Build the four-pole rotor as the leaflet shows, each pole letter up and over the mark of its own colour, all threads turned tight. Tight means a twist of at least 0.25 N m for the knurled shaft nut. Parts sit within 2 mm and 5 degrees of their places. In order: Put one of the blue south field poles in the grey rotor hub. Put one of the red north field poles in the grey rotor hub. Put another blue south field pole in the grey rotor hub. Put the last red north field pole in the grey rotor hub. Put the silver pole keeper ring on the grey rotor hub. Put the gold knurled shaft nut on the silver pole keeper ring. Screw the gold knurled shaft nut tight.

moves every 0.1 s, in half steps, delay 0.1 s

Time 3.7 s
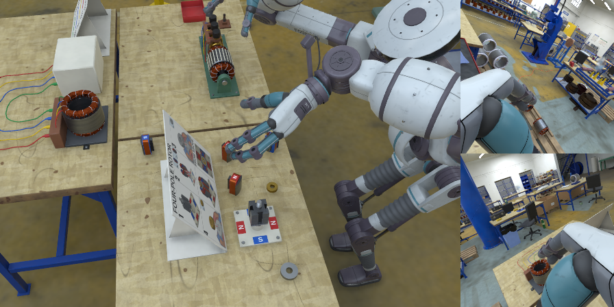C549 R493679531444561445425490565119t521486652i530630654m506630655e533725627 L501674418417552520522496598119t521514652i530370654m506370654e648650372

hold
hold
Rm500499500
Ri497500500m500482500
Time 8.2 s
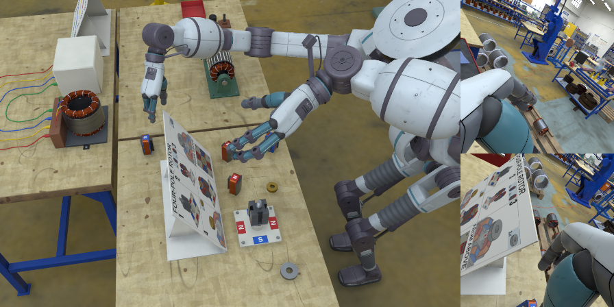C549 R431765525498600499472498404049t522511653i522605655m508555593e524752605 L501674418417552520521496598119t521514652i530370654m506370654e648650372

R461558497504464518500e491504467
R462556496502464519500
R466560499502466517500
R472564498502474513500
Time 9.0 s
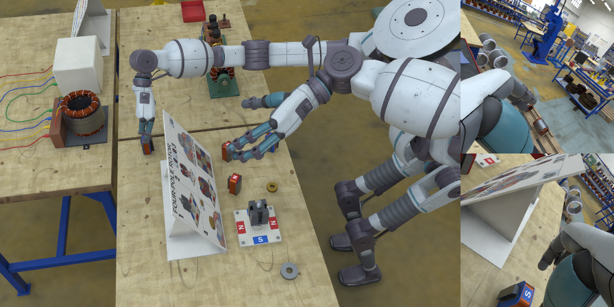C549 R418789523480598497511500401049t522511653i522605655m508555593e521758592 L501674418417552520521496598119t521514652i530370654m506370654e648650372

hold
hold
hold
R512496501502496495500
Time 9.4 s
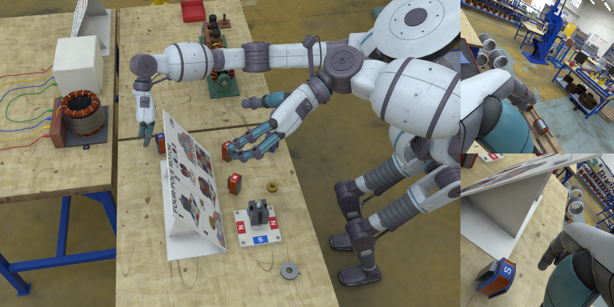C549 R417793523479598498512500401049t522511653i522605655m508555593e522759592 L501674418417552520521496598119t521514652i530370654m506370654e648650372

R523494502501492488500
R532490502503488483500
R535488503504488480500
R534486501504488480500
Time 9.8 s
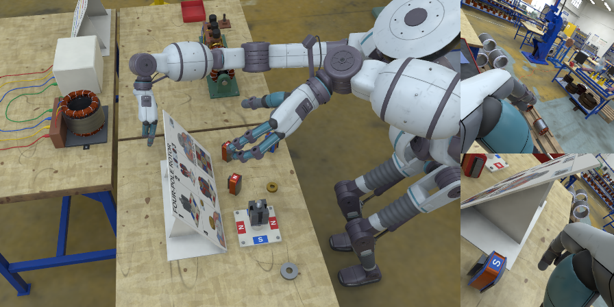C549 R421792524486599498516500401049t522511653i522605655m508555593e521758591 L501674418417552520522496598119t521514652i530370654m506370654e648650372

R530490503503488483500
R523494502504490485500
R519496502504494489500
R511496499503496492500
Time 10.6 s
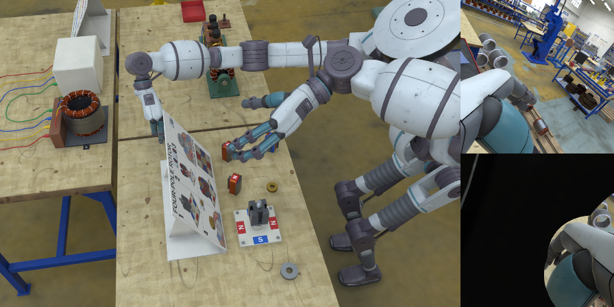C549 R429789524500600500526500403049t522511653i522605655m508555593e519753587 L501674418417551520521496598119t521514652i530370654m506370654e648650372

hold
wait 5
R500516500t500502500i500499500
R500532500t500505500i500496500
R499544498500498500500t500509500i500493500
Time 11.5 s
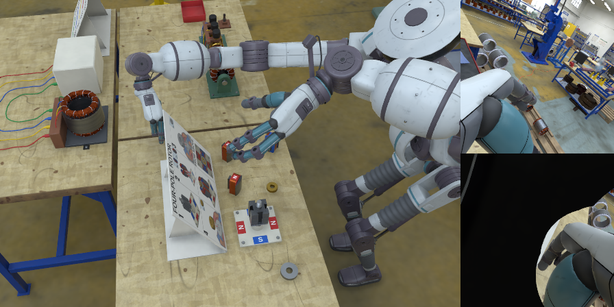C549 R429791524500600500526500403048t522512653i522605655m508555593e519754587 L501674418417551520521496598119t521514652i530370654m506370654e648650372

R497542499t500510500i500490500
R500538500t500511500i500489500
R501532502t500510500i501489500
R500520500t500509500i501490500
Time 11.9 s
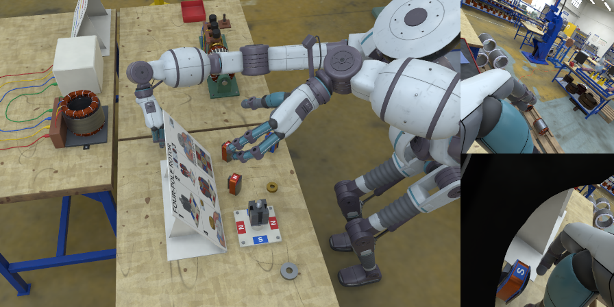C549 R429799524500600500527500404029t522524653i522592655m508555593e520758586 L501674418417552520521496598119t521514652i530370654m506370654e648650372

R498514501t500508500
Rt500503500i501495500
Rt500499500i500498500
Rt500504499i500494499m500500499
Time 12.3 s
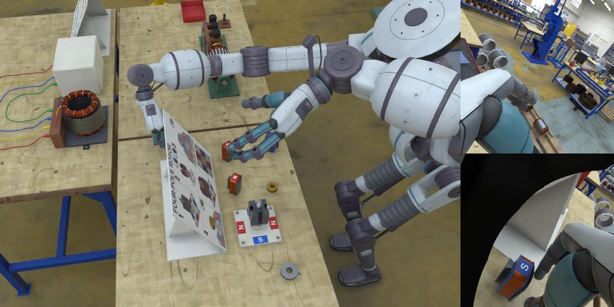C549 R429802524500600500527500404017t521532654i523584655m508555593e520759586 L501674418417552520521496598119t521514652i530370654m506370654e648650372

Rt500502500i500499500m500499500
Rt500503499i500497499
Rt499500500i500502500m500500501
Rt499500500
Rt500499501
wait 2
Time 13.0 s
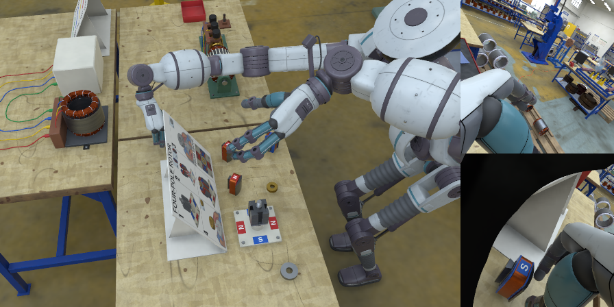C549 R429802524500600500527500404015t521533654i523582654m509554593e520759586 L501674418417552520521496598119t521514652i530370654m506370654e648650372

hold
Rt500497499i499504500
Rt500493499i499507500
R500498500t500490500i498509500
Rt500489500i499510500
Rt500489500i499511500
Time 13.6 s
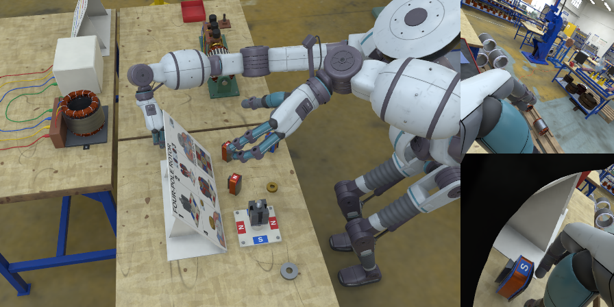C549 R429802524500600500527500404025t521527653i522589655m509554593e520759586 L501674418417552520521496598119t521514652i530370654m506370654e648650372

Rt500489500i499511500
Rt500491500i500509500
hold
hold
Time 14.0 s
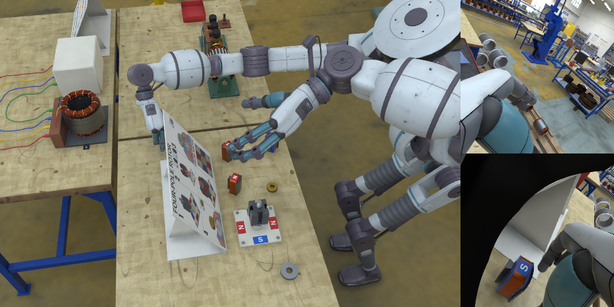C549 R429802524500600500527500404045t521514653i521603655m509554593e520759586 L501674418417552520521496598119t521514652i530370654m506370654e648650372

hold
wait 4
R500498500
R500496500
R500490500
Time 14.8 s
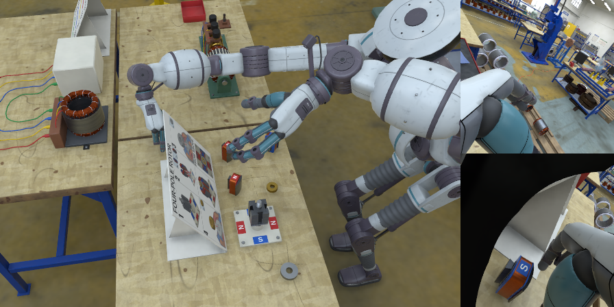C549 R429801524500600500527500404048t521511653i521605655m509554593e520759586 L501674418417552520521496598119t521514652i530370654m506370654e648650372

R500486500
R500476500
R500466500
R500458500
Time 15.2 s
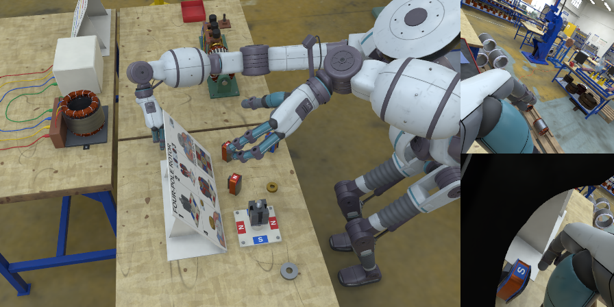C549 R429798524500600500527500404048t521511653i521605655m509554593e520758586 L501674418417552520521496598119t521514652i530370654m506370654e648650372

R500460500
R500468500
R500478500
R500488500
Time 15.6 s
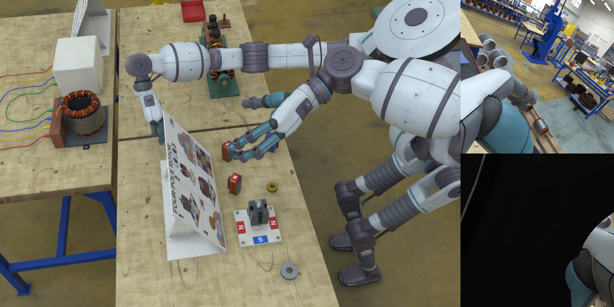C549 R429790524500600500527500404048t521511653i521605655m509554593e519755586 L501674418417551520521496598119t521514652i530370654m506370654e648650372

hold
R500498500
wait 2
Re500488509
Re499476516
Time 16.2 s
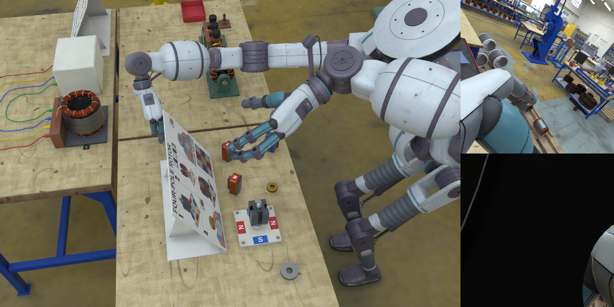C549 R429789524500600500527500404048t521511653i521605655m509554593e519754586 L501674418417552520521496598119t521514652i530370654m506370654e648650372

R500500500e499466521
Re500464518
Re502466517
Re501466515
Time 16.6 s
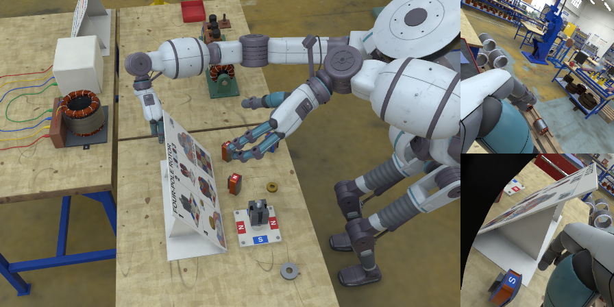C549 R429789524500600500527500404048t521511653i521605655m509554593e519748589 L501674418417551520522496598119t521514652i530370654m506370654e648650372

R501502502e501464515
R500500500e499460512
Re500460509
R501502502e499460507
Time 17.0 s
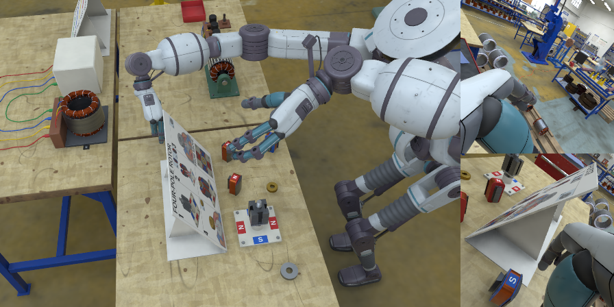C549 R429789524500600500527500404048t521511653i521605655m509554593e519740592 L501674418417552520522496598119t521514652i530370654m506370654e648650372

Re501460506
Re498462501
Re499462498
Re501462497
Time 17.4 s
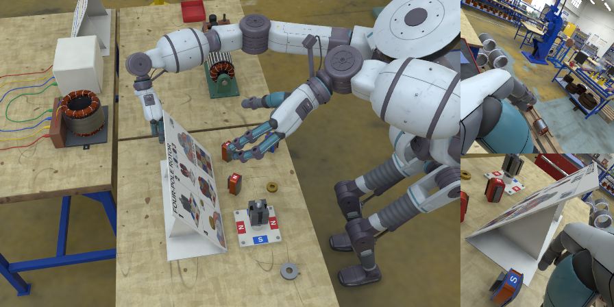C549 R429789524500600500527500404048t521511653i521605655m509554593e519733593 L501674418417551520521496598119t521514652i530370654m506370654e648650372

R500500500e500464496
Re500474496
hold
hold
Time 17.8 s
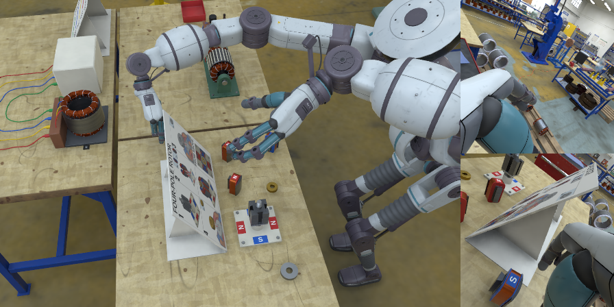C549 R429789524500600500527500404048t521511653i521605655m509554593e519726592 L501674418417552520521496598119t521514652i530370654m506370654e648650372

hold
R519518502t500503500i500499500
R535534503500498500500t500507500i500495500
R542544504t500510500i500492500
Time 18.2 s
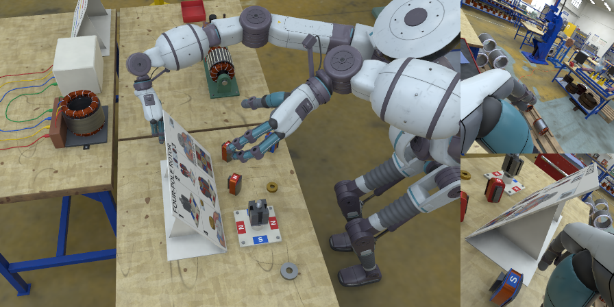C549 R430790524500600500527500404048t521512653i521605655m509554593e519726593 L501674418417552520521496598119t521514652i530370654m506370654e648650372

R535538503t500511500i500490500
R523534502t500510500i500489500e504508522
R512528501t500509500i501489500
R504520500t500509500i501489500
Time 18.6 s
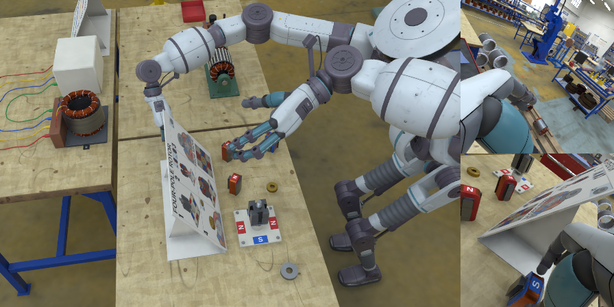C549 R437798525499600500528501404029t521524653i522593655m509554593e521728602 L501674418417551520522496598119t521514652i530370654m506370654e648650372

R502516499t500497500i500495500
Rt501503499i501495499m500500499
R500506500t502516496i502485496m500500496
Rt503528493i504476493
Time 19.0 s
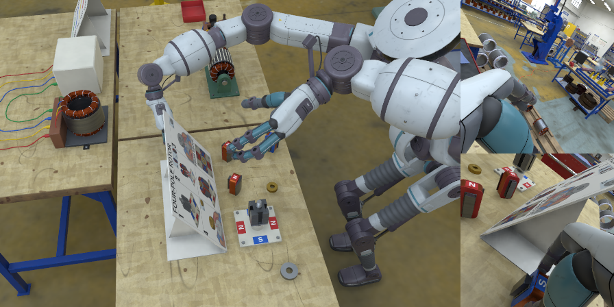C549 R437801525500600500528500404025t521525653i522587655m509554593e521729602 L501674418417552520521496598119t521514652i530370654m506370654e648650372

Rt503529492i504474492m500500496
Rt503530492i505472492m500500496
Rm500500496
Rm500500496
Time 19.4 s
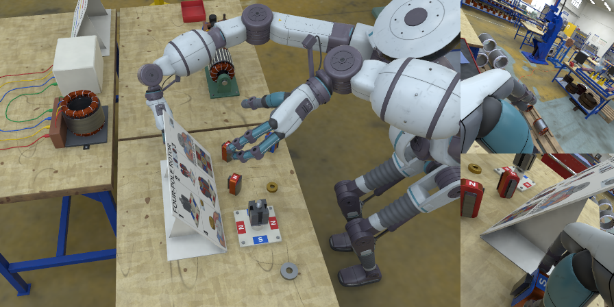C549 R437802525500600500528500404022t521528653i523586654m509555588e521729602 L501674418417552520521496598119t521514652i530370654m506370654e648650372

Ri503472491m500500496
hold
Rm500500496
hold
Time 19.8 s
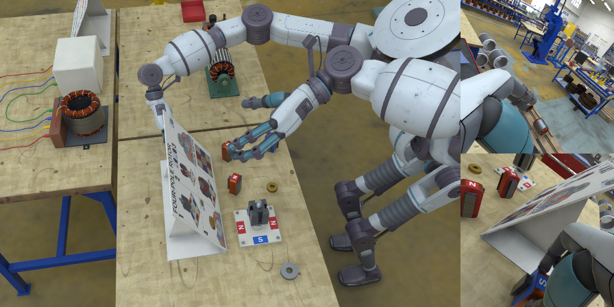C549 R437801525500600500528500404022t521528653i523585655m509555583e521729602 L501674418417552520521496598119t521514652i530370654m506370654e648650372

R498488505t504529492i504473492m500501497
R494468519
R494446543e506476522
R502432568500498500500e517466540
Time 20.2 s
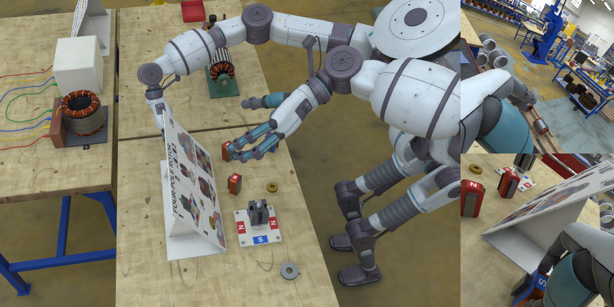C549 R437800526500600500528500404022t521528653i522586655m509556579e522729603 L501674418417552520521496598119t521514652i530370654m506370654e648650372

R527424574500496500500t503527493i504474492e525458561
R560424555499492498500e538458579
R587428533499490498500e547454588
R601434520499490498500e551460586
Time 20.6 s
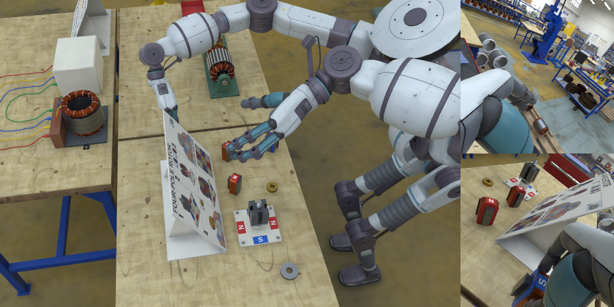C549 R441787539500600500530500405023t521528653i522586655m509556579e527722614 L501674418417552520522496598119t521514652i530370654m506370654e648650372

R605436509500488500500i504475492e547462575
R605436496499484498500t503526493e541464558
R602442477501478497500i504475493e527470533
R595446454501474497500t503527493e511472508
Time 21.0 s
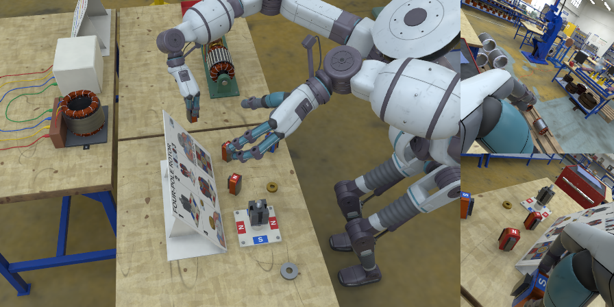C549 R461776541499600500538501408023t521528653i522586655m509556579e537714630 L501674418417552520522496598119t521514652i530370654m506370654e648650372

R583456429499470498500e495478485
R569468409499468498500e474482455
R556476395499466498500e461486434
R548480388501466497500e456484419
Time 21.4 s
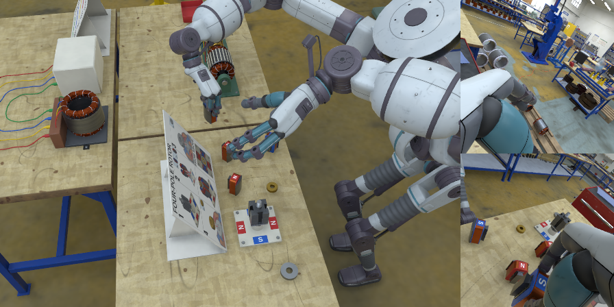C549 R478768529499600500556501417023t521528653i523586655m509556579e537710629 L501674418417552520521496598119t521514652i530370654m506370654e648650372

R544484390501466497500e455490413
R544484390499466498500t503525494i504475493e457490407
R544482390499466498500e460494404
R544484390500466500500e465490401
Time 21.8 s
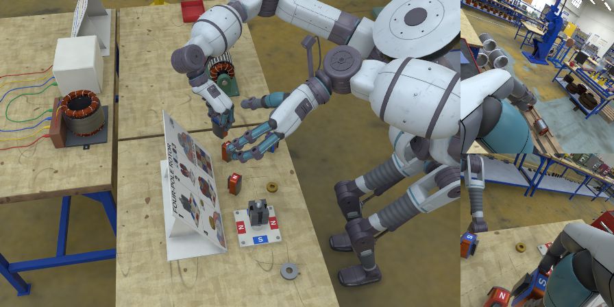C549 R487765507500600500574500432023t521528653i523586655m509556579e528707612 L501674418417552520521496598119t521514652i530370654m506370654e648650372

R542486390500466500500e467494396
R542484389498466501500e472492391
R543484388500466500500e476496387
R544484390500466500500i503476493e481496383
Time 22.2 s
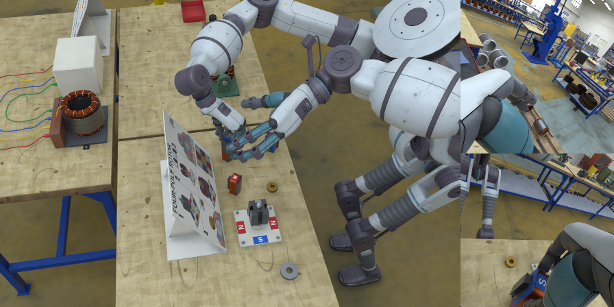C549 R496763485500600500588500452023t522528653i523586655m509556579e522706592 L501674418417552520521496598119t521514652i530370654m506370654e648650372

R544484390500466500500e488492379
R542484390498466501500e494490378
R545484391500466500500e500498376
R543484392500466500500e506498370
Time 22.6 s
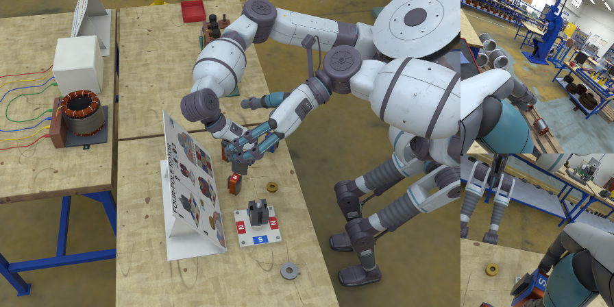C549 R505761463500600500597500474023t522528653i522586655m509556579e519705568 L501674418417552520521496598119t521514652i530370654m506370654e648650372

R542484390501466502500e513506371
R541484391499468503500e516522372
R541490400498470501500e518530378
R536498414500472500500e525522392
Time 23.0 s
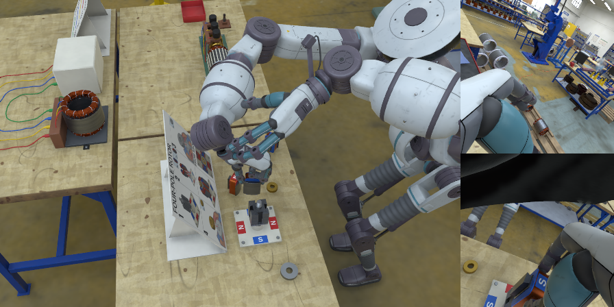C549 R513759441500600500600500497023t522528653i522586655m509556579e520708542 L501674418417552520521496598119t521514652i530370654m506370654e648650372

R528512435501478502500e524510413
R520530459499486503500e514512446
R510544484499492503500e502522477
R502542499e497520499
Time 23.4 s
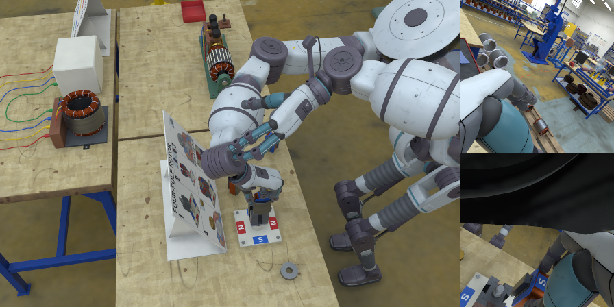C549 R519762427500600500599500513023t522528653i522586655m509556579e525712524 L501674417417552520521496598119t521514652i530370654m506370654e648650372

R500530504e495518504
R500512504500500500500e498504505
Re500496500
hold
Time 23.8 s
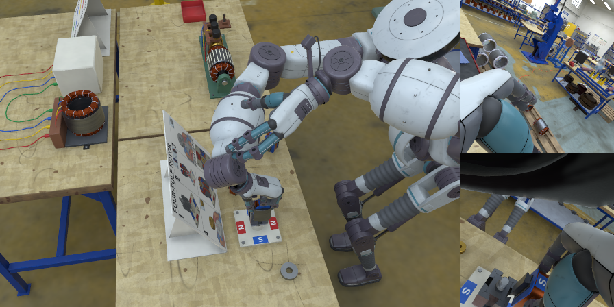C549 R519770427500600500599500515023t522528653i522586655m509556579e524716524 L501674418417552520522496598119t521514652i530370654m506370654e648650372

hold
hold
hold
hold
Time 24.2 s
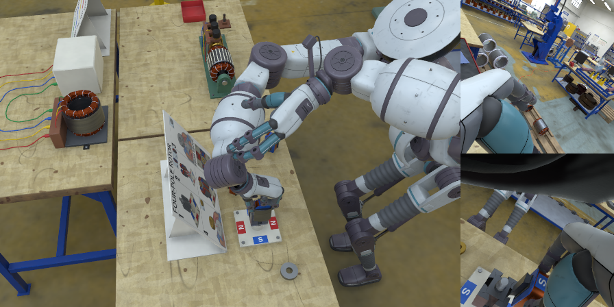C549 R519770427499600500599501515023t522528653i522586655m509556579e524715523 L501674417417552520521496598119t521514652i530370654m506370654e648650372

hold
hold
R504502500500498500500
R506512499502498499500
R506514499
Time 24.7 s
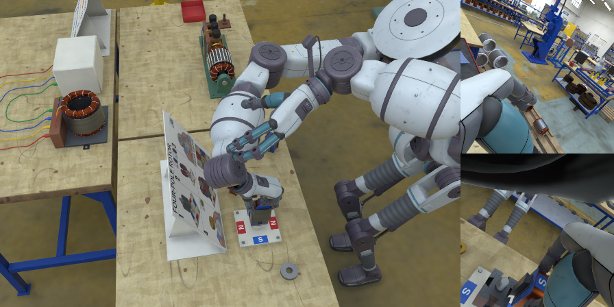C549 R519770427499600500599501515023t522528653i522586655m509556579e524716523 L501674418417552520521496598119t521514652i530370654m506370654e648650372

R502508499
R500504500
R501504502
R503504501
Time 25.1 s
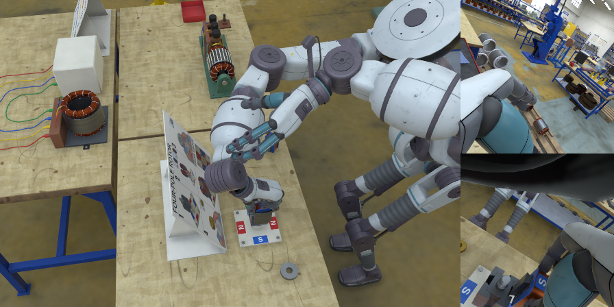C549 R520773426500600501599500515023t522528653i522586655m509556579e524718523 L501674417417552520521496598119t521514652i530370654m506370654e648650372

R503506501
R500506500
R500506500e501500502
Re501500502
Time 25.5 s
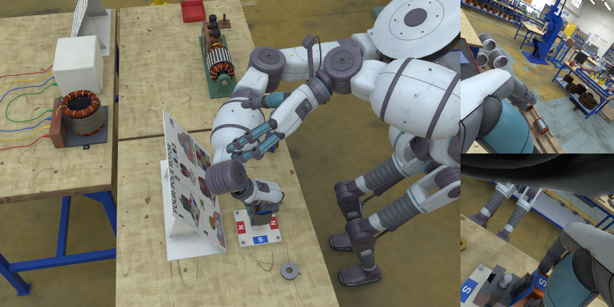C549 R520776427500600501599500516023t522528653i522586655m509556579e524719523 L501674418417552520521496598119t521514652i530370654m506370654e648650372

Rt502524494
hold
hold
hold
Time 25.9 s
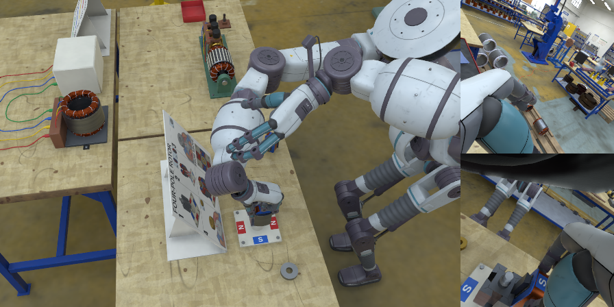C549 R520777426500600501599500515023t522528653i522586655m509556579e524720523 L501674418417552520521496598119t521514652i530370654m506370654e648650372

hold
R502494499
R504494498
hold
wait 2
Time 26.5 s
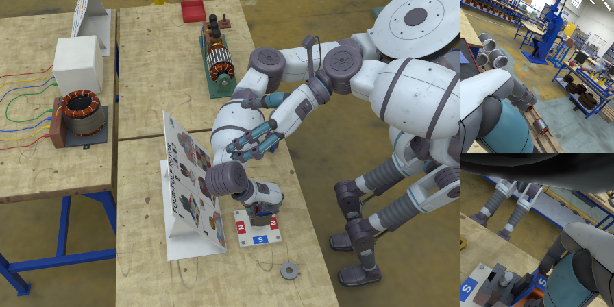C549 R520777426500600501599500516023t522528653i522586655m509556579e524720523 L501674418417552520521496598119t521514652i530370654m506370654e648650372

R503504501e500498500
R503518501e499508503
R503530501e498514501
R503536501e497520499
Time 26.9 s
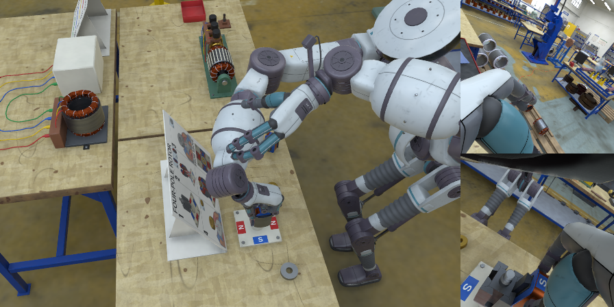C549 R520780426500600501599500516023t521528653i522586655m509556579e524720523 L501674418417552520521496598119t521514652i530370654m506370654e648650372

R503536501e496534502
R503532501e496546500
R502524499
R504516498
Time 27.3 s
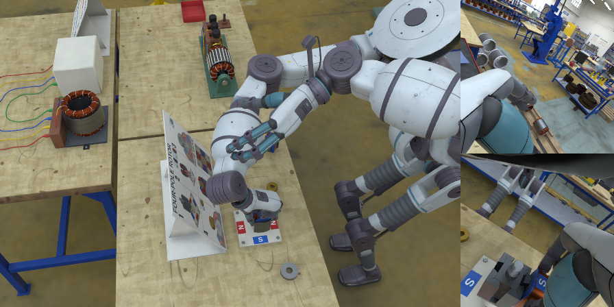C549 R520787426500600501599500516023t522527653i522585655m509556579e523727523 L501674418417552520522496598119t521514652i530370654m506370654e648650372

R504510498
R504506498
R502504499
hold
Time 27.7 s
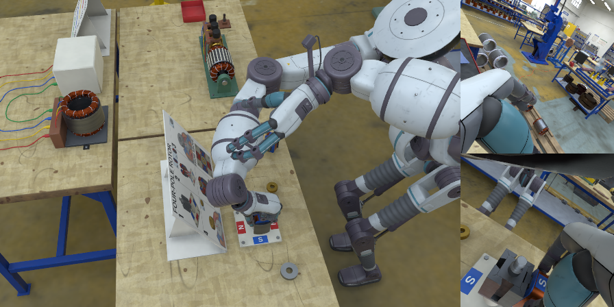C549 R520789426500600501599500515023t522527653i522585655m509556579e523730523 L501674418417552520521496598119t521514652i530370654m506370654e648650372

Rt501526493i504476493
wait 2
R504504498t500513497i501488497
R504502498t500499500i499500500
hold
R502502499i500501500
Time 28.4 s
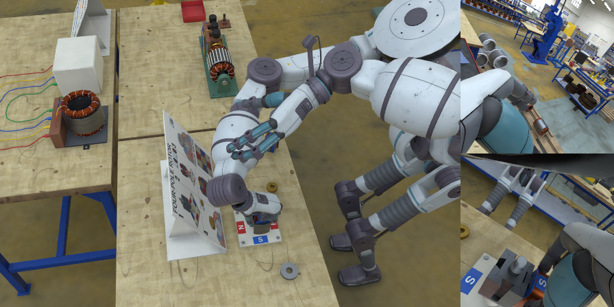C549 R520790426500600501599500515025t522526653i522586655m509556579e523730523 L501674418417552520522496598119t521514652i530370654m506370654e648650372

Rt500501500i500501500
Rt499500500i500502500
Rt500497500i500505500m500500501
Rt499493500i499508500m500499506
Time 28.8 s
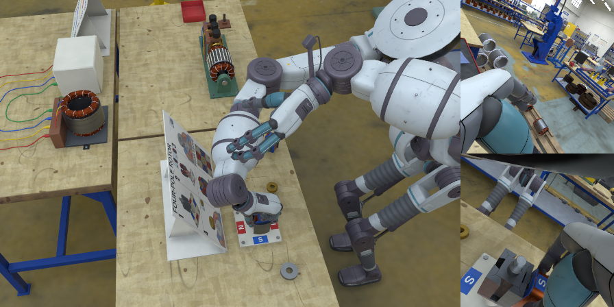C549 R520790426500600501599500515027t522524654i522587655m509556579e523730523 L501674418417552520521496598119t521514652i530370654m506370654e648650372

Rt499489499i499510500m500498509
Rt500490500i500511500m500499509
Rt500493500i500510500m500500507
Rm500501505
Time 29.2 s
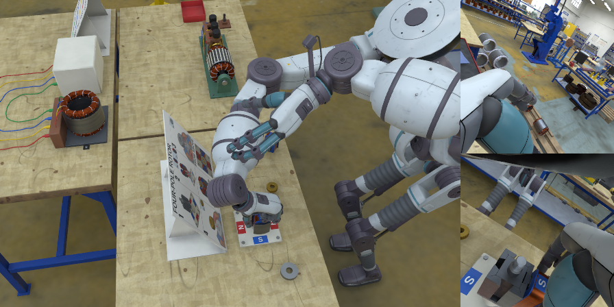C549 R520790426500600501599500515042t521514653i522599655m509554588e523730523 L501674418417552520521496598119t521514652i530370654m506370654e648650372

hold
hold
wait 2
R500498500
hold
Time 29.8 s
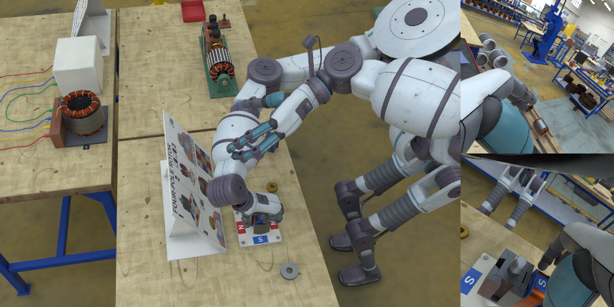C549 R520790426500600501599500515049t521511653i522605655m509555592e523730523 L501674418417552520521496598119t521514652i530370654m506370654e648650372

R500498500
hold
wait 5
R497476499
R498450501
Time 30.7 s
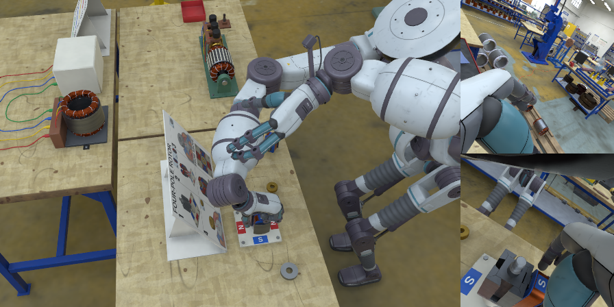C549 R520789426500600501599500515049t521511653i522605655m509555593e523730523 L501674418417552520521496598119t521514652i530370654m506370654e648650372

R497420504500504500500e500456509
R497412508500512500500e497446517
R491432518500524500500
R489466528500534500500
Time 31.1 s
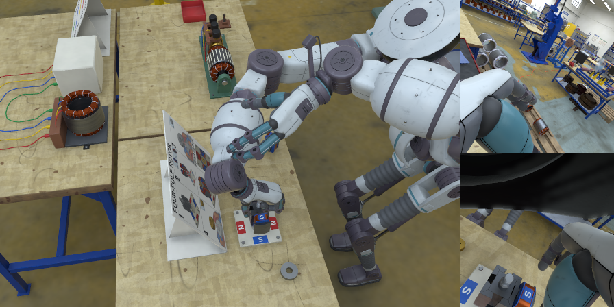C549 R520774427500600501599500510049t521510653i522605655m509555593e523723524 L501674418417551520522496598119t521514652i530370654m506370654e648650372

R485492534500538500500
R485498534499540498500
R486500531499540498500e484498577
R487498533499540498500e487490578
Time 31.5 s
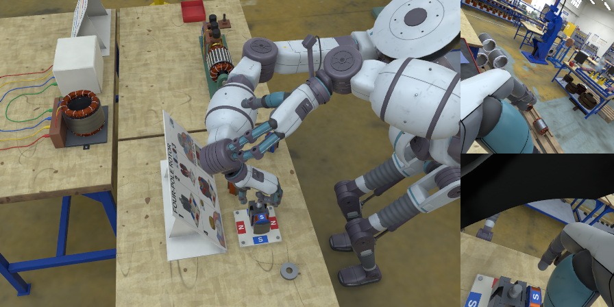C549 R517772433500600501599501488049t521511653i522605655m509555593e519721537 L501674418417551520522496598119t521514652i530370654m506370654e648650372

R487498533500540500500
R487498533498540501500
R489500532497540499500
R486498531497540499500e496490573
